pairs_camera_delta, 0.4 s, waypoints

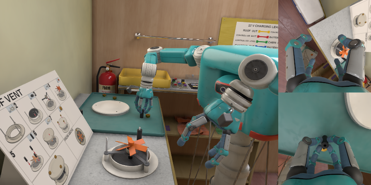R 17 93 1111, -15 95 27, 45 -18 87, 19, tips 0 -17 123, 18 0 123, 0 16 124, -17 0 123. L 140 130 512, -51 81 29, -82 -35 -46, 90, tips 0 52 124, 51 0 123, 0 -51 123, -51 0 123. Base. Camera 454, 6 -96 -29

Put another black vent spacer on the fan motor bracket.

R: position x=+0 y=-2 z=+0 grip=-18 thumb thumb_x=+0 thumb_y=+2 thumb_z=+0 index index_x=-5 index_y=+0 index_z=-1 middle middle_x=+0 middle_y=-5 middle_z=-1 ring ring_x=+6 ring_y=+0 ring_z=+0 | L: position x=+0 y=+0 z=+0 grip=+1 thumb thumb_x=+0 thumb_y=+0 thumb_z=+0 index index_x=+0 index_y=+0 index_z=+0 middle middle_x=+0 middle_y=+0 middle_z=+0 ring ring_x=+0 ring_y=+0 ring_z=+0 | base forward=+0 left=+0 turn_left=+0.0
